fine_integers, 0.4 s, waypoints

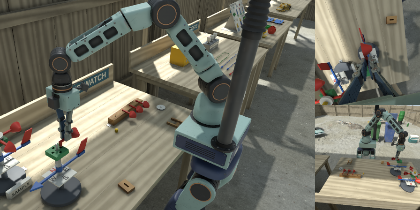R 412 401 251, -2 3 -100, -100 2 2, 7. Base. Camera -249 1006 919, 39 -76 -52, -86 -50 9
41209,40140,25107,-21910,22412,478,691,0,0,0

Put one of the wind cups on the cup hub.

41209,40140,24307,-21904,22417,473,0,-45,40,-7
